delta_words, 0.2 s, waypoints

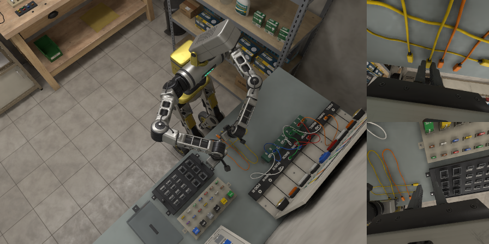R 105 1442 468, 0 100 0, -71 0 -71, 28. L 173 1590 709, -29 88 37, -78 0 -63, 12. Base. Camera 2469, -4 89 44, 100 5 0

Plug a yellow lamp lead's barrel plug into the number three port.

R right 0 L right 17 up 28 away 6 tipnear 6 cw 1 tipright 5 close 12 B500500500
